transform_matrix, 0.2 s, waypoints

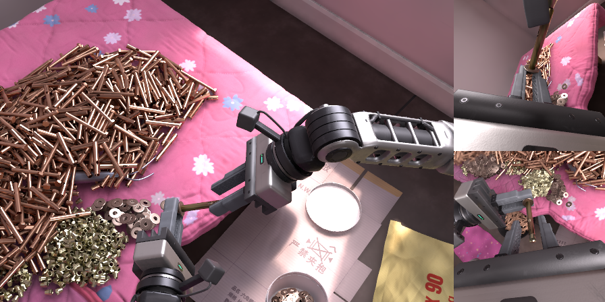R 506 -102 247, 45 53 -72, 64 -75 -15, 30. L 557 -52 207, 64 -76 -15, -37 -12 -92, 12. Camera 238 197 972, 37 -42 -83, -72 -69 3
right matrix: 0.622 0.641 0.449 0.506 0.391 -0.751 0.531 -0.102 0.678 -0.155 -0.718 0.247; gripper: 0.030
left matrix: -0.679 -0.366 0.636 0.557 -0.643 -0.121 -0.756 -0.052 0.354 -0.923 -0.153 0.207; gripper: 0.012

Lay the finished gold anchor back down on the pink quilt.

right matrix: 0.602 0.627 0.494 0.511 0.406 -0.774 0.487 -0.106 0.688 -0.093 -0.720 0.241
left matrix: -0.754 -0.208 0.623 0.564 -0.624 -0.065 -0.778 -0.060 0.203 -0.976 -0.081 0.216; gripper: 0.000
